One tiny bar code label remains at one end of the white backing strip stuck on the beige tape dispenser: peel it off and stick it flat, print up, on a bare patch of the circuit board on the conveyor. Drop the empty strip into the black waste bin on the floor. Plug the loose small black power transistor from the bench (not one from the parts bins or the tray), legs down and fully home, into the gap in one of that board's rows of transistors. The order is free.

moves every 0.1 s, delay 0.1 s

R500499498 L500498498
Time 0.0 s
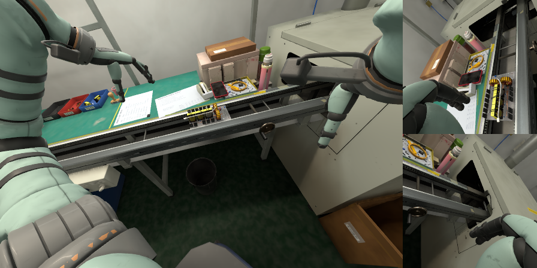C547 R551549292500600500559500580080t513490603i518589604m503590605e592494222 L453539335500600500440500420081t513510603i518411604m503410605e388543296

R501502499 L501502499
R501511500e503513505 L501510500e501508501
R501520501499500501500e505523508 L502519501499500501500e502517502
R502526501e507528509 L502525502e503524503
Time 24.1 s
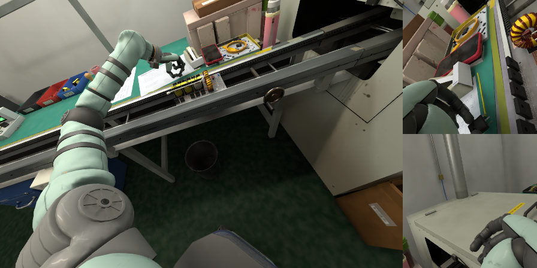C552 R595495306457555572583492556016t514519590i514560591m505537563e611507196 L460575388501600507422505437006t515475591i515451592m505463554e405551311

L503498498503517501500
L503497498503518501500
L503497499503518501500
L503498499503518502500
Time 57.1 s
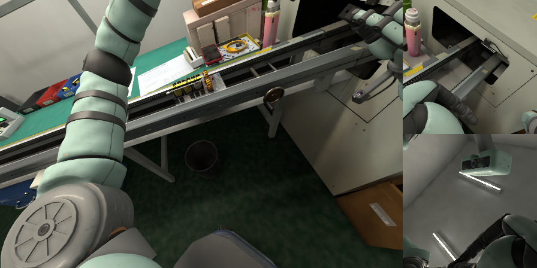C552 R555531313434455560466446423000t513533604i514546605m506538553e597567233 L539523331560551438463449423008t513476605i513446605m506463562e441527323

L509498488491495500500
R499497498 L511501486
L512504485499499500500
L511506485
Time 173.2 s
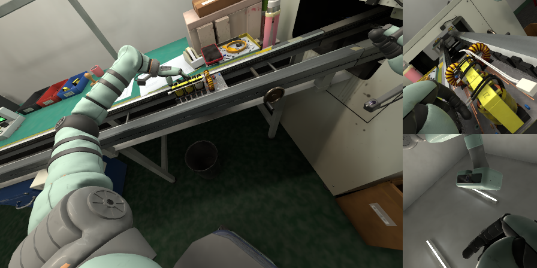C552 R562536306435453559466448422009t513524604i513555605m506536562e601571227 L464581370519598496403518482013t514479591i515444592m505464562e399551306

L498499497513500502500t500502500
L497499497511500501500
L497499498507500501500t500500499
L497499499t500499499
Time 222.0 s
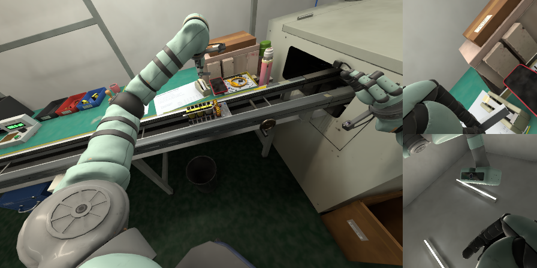C548 R573546317436453561464448422009t513524604i513555605m506536562e597574238 L493565392493599511512512401000t513466605i514457605m505463555e436551329

L508499470494517498500
L509497468493517495500
L510496468493516493500
L510495468492515492500
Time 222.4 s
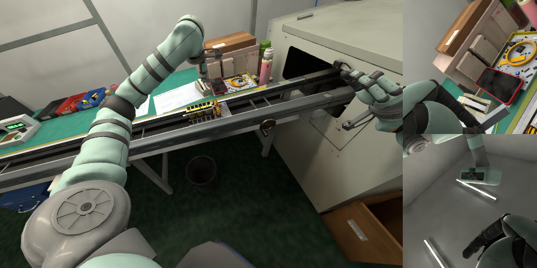C548 R573546317436453561464448422009t513524604i513555605m506536562e597574238 L497566379499600503486503401000t513466605i514457605m505463555e429551327

L511495468492514490500
L511495468492513488500
L511495468491512488500
L511496468491512488500
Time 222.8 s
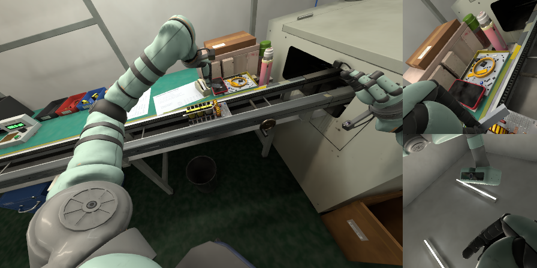C548 R573546317436453561464448422009t513524604i513555605m506536562e597574238 L502565365513599491465496406000t513466605i514457605m505463555e422551325

L511498468490511487500e494514497
L511501467489510487500
L511504466489510487500
L509509465490511488500
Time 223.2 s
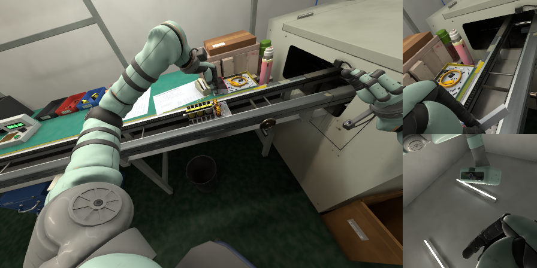C548 R573545316436453561464448422009t513524604i513555605m506536562e597574238 L506564352526593476451491413000t513466605i514457605m505463555e419555323

L507518462491512489500
L505527461492511492500e495537489
L502534465496510496500
L500531474499508498500
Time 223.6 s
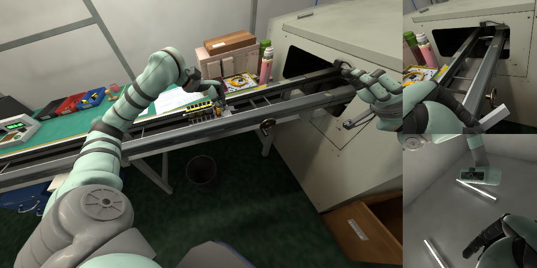C548 R573546317436453561464448422009t513524604i513555605m506536562e597574238 L510575334534584458435489425000t513466605i514457605m505463555e414571317

L499515486499505499500
hold
L500499499
hold
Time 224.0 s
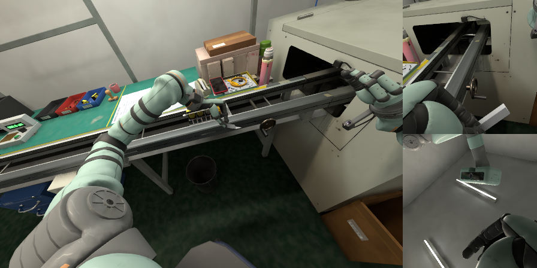C548 R573546317436453561464448422009t513524604i513555605m506536562e597574238 L510581329533583455430489429000t513466605i514457605m505463555e413574316

L499507495501501501500
L496526486503504502500e498520490
L495540481505506502500e496531483
L494545482506506503500e496532480
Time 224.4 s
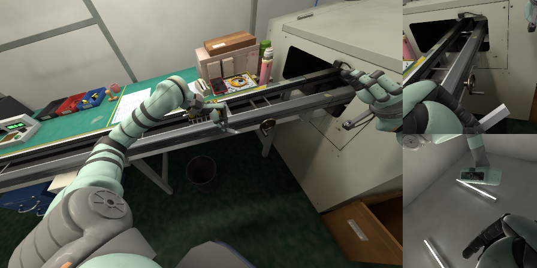C548 R573546317436453561464448422009t513524604i513555605m506536562e597574238 L508590326529585456427490432000t513466605i514457605m505463555e412582311

L493546485507505504500e497530478
L494547487509504504500e497529476
L494548489509503504500e499529475
L495548490509503504500e500529473
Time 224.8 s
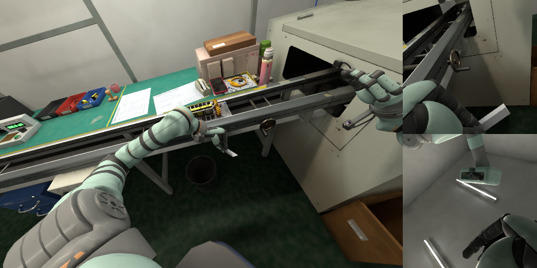C548 R573546317436453561464448422009t513524604i513555605m506536562e597574238 L506609320523590463423493436000t513466605i514457605m505463555e410592303

L495548492509502504500e502527471
L496548494509501504500e503525470
L497549496509500504500
L499549497509499503500
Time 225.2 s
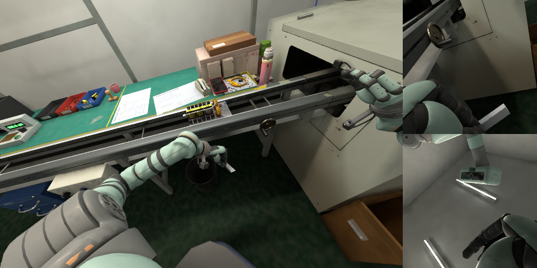C548 R573546317436453561464448422009t513524604i513555605m506536562e597574238 L503634318516596476422498438000t513466605i514457605m505463555e410606287

L500549499508498503500
L500549502508498502500
L498548505508497502500
L496548508508496502500
